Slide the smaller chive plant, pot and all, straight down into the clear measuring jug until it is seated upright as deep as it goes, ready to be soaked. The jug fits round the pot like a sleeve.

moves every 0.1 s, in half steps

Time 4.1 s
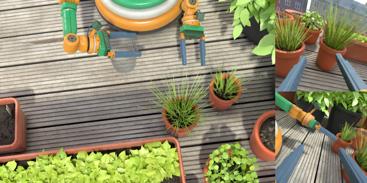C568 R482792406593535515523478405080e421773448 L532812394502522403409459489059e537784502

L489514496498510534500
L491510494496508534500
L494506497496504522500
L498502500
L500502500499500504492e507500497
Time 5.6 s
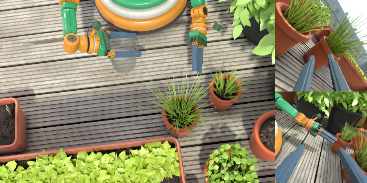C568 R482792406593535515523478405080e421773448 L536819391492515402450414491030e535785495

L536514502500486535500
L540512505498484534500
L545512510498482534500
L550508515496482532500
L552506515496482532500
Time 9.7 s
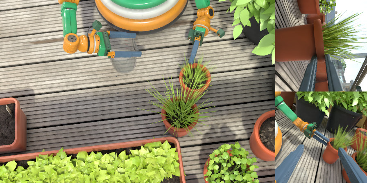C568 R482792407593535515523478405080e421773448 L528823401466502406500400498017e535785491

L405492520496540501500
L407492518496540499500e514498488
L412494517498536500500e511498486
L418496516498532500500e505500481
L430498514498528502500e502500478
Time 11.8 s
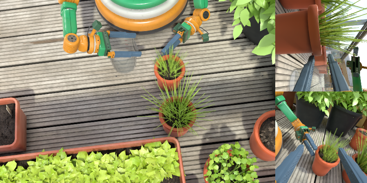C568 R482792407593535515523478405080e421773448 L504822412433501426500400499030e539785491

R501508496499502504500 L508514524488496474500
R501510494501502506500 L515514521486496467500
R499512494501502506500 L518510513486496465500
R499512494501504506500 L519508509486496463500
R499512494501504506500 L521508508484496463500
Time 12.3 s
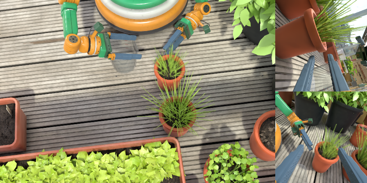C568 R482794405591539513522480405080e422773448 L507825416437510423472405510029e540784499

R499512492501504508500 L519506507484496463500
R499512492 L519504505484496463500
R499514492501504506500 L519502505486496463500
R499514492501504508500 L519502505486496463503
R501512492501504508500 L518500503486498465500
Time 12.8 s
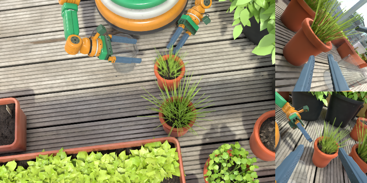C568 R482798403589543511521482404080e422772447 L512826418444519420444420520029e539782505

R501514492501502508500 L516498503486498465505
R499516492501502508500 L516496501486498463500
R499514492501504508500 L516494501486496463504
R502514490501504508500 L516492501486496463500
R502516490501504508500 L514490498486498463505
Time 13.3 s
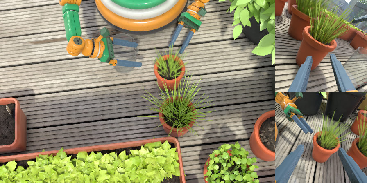C568 R482802401586550509519484403080e423772446 L517825418454526415419448528040e537781510

R502518490500504510500 L515488497489498461500
R502518490502504511500 L513488496489498461507
R502518490502504511500 L513486496489498461500
R504520489502504513500 L511484494491500462507
R504524489502504514500 L510482492492500462500
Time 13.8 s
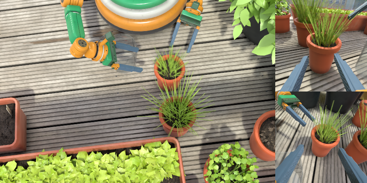C568 R483807398581558507517488402080e425771444 L521822417466532412406482530059e536779514

R506524489502506514500 L508482489494502462511
R510528488503506517500 L505478485496504463500
R515534486502506521500 L502474480498506463509
R523544486504506525500 L496486475505514470500
R528550489505506529500 L492506476516520480500
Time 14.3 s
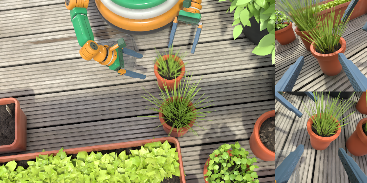C568 R487816394571571506514494401080e431769440 L521817412472540413407513536079e536779514

R532544493503504527500 L491524482521522496500
R529532497502502521500 L490534490521520508500
R522522500501502514500 L491536496518518513500
R516516503500500510500 L494532501514516513500
R510508502 L498518502
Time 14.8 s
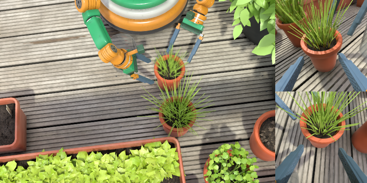C568 R493824394557582507513500401080e440766436 L519825410456552427415502553079e542782503

L500506500504502503500
hold
L500500500500500500500
hold
hold
R509508504 L495506495
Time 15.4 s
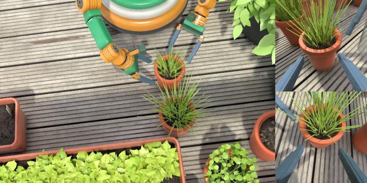C568 R494824394557582507513499401080e441766436 L519826409454552428416500554079e543782502

R519518505 L490510488
R524522504502502500500 L489512484
R524520504 L488512486
R522518504 L490510488502500498500
R518514503 L494508491
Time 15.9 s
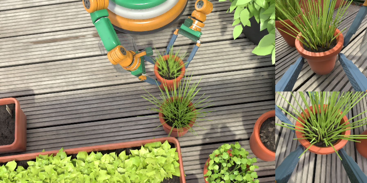C568 R500830395557582508512501401080e447765435 L516829406454553429416500554079e541784498

R510508502 L497506493
L498502498
hold
hold
R500500502
R505500505 L494498497
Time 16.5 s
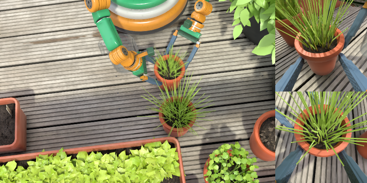C568 R501831395557582507512500401080e449764435 L516829405454553429416500554079e540784497

R509500508 L491498494
R511500508 L489500492
R512498510 L485498491
R512498510
R512496512 L485496495
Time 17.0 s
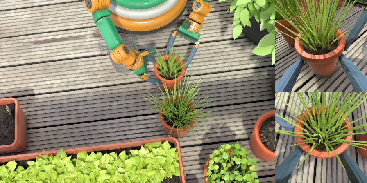C568 R501831395556583506510500401080e448765436 L515829404457554428414501552080e539784497

R513484517 L484484501
R513468521501494496500 L483468507
R511452530 L481454515
R509446538 L480446523
R508440544501494496500 L479440529498506502500
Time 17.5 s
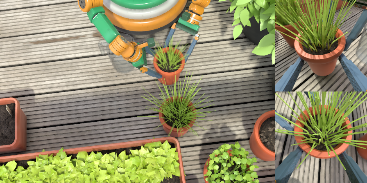C568 R501822400556583506511500401080e442770440 L515820409457554428414500551080e538783503

R508438546 L478440531
R508444544 L478444531
R509450542 L481450527
R510458536 L480458521
R511466532 L481466515
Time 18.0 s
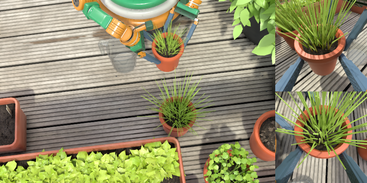C568 R499810409556583506511499401080e435773443 L513808418458554428414500550080e536780512

R512478522 L483478507
hold
hold
hold
R513492508 L483492495
R513480508e507482497 L483480495e502488490
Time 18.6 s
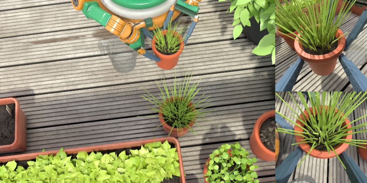C568 R499808410556583506511500401080e435773444 L513807419458554428414500550080e536780513

R515462509e507464497 L485462493e504470491
R515448509e509452497 L485446493e504458491
R514442511e509450495 L485440495e504458491
R515444509e509452495 L485444495e504460491
R515450509e509456497 L485448495e506460491
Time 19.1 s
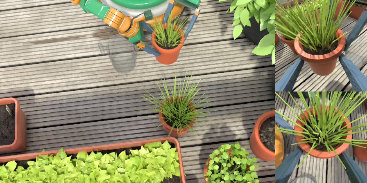C568 R499796410556583506511500401080e435762443 L513795419458554427414500550080e536769513

R513460508e508458501 L485460495e505460493
R512476510e508468503 L483476495e505468493
hold
L485496495
hold
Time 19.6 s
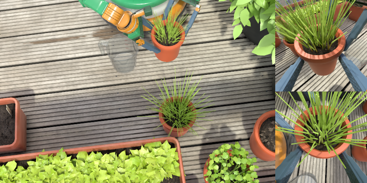C568 R499791410556583506511500401080e435756444 L513790419458554427414500550080e536762513

R515496509
hold
R505492509501498496500 L477490492496510501500
R493486507501502496500 L467484490496516501500
R478482508501508496500 L455480490498522502500
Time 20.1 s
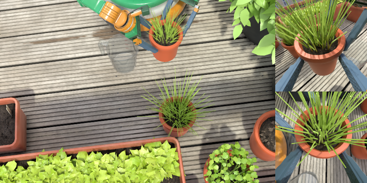C568 R496790409557582504508500400080e433756444 L511789418455554429416500554080e536763512

R468480509500512498500 L446478493498524502500
R456478510500516498500 L438476495498528502500
R449480511502518498500 L435478499496530501500
R445484515502520498500 L435480503496532501500
R440488516500520498500 L434482505498532502500
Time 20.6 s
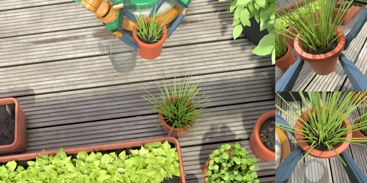C568 R482785412557582494489500401080e422758451 L498784417441554440428500570080e537766504

R438490515500520498500 L433486509498530502500
R438492519500522500500 L435488511496528501500
R436496519500522500500 L436492515496526501500
R435498521500522500500 L440494518498526502500
R442502520500520500500 L446498517498524502500
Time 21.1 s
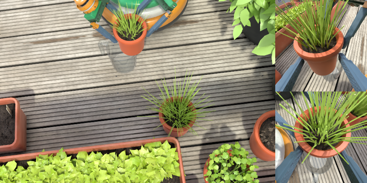C568 R465784417555582483470500405080e409757465 L482783420429554454445500584080e536768496

R449504522500518500500 L448500517498520502500
R460504519500514500500 L451502516498516502500
R473504517500512500500 L455504512498514502500
R483508513500510500500 L463504512498512502500
R488510510500506500500 L472506511500510502500
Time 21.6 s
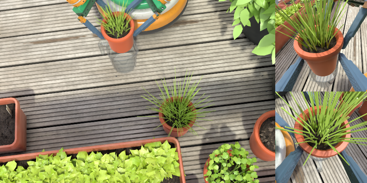C568 R455786421553582477459500409080e404755478 L473785423425554461454500589080e533768493

R495506507500504500500 L478504510500508502500
R504500503 L484500507
R510498500 L489496506498506502500
L489496504
hold
hold
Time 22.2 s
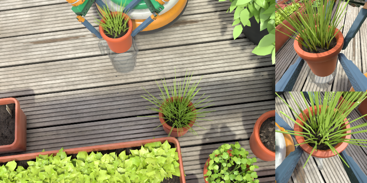C568 R454787422551582476457500410080e404755480 L472786423425554462455500589080e532768493

R511498498 L489498504
R513508496494498499500 L487510502493506505500
R515520495490498500500 L488522500489506506500
R515532497492498501500 L487536502
R514544498494498499500 L487544504
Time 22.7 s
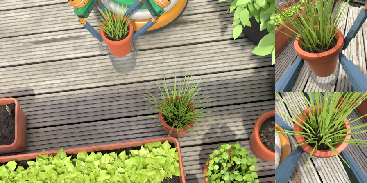C568 R455793421549582472457495410080e405756483 L472792422424550459454504589080e533768495

R514552498 L487552504
R514556500 L487556506
R514556500 L487558506
R514552502 L485556505
R514546500 L485548505
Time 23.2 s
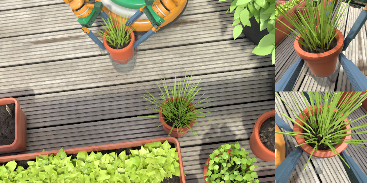C568 R455807421549582471456495410080e409758487 L472805422424550459454504589080e533768495

R516538501 L485540505
R516530501 L485532505
R516522501 L485524505
hold
R514500500 L485502505498508502500
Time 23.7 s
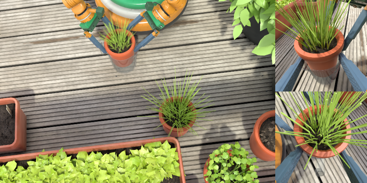C568 R455815421549582471456495410080e412760487 L472813422424551459454504589080e533768493

hold
hold
hold
R509496504 L491496506
R503496507 L496496509
R499496506 L503496509
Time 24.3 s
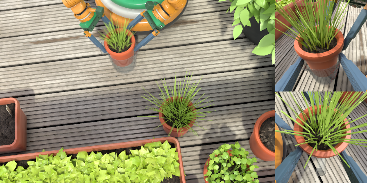C568 R455815422550582471456495410080e411759488 L472813423424550459455504589080e533768494

R495496505 L507496505
R491496506 L511496504
R486496508500498500500 L513496504
R484496507 L517496505500498498500
R482492511 L519494507501496494500
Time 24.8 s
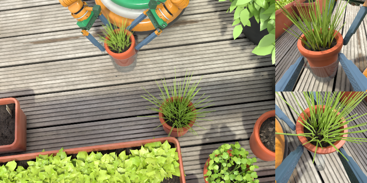C568 R452814423551582472458495409080e409758489 L475813424423550461456504590080e535768494

R475482516 L527484511504490489500
R466472518 L537476511509484485500
R453466524 L551470513511480482500
R446464529 L558468516512478480500
R464474520 L543478512509484485500
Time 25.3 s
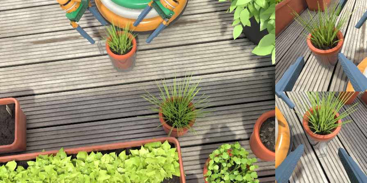C568 R442807429551581472458495409080e403750495 L485806427437563455445504583079e536766504

R486490508
hold
hold
hold
hold
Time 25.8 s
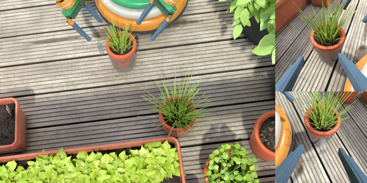C568 R440806430551581472458495409080e402749496 L487805428440566454442504582079e536766505

hold
hold
hold
hold
hold
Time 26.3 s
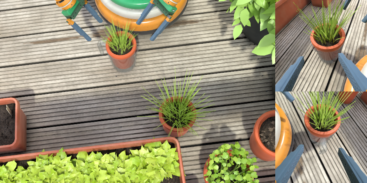C568 R440806430551581472458495409080e402749496 L487805428440566454442504582079e536766505

done
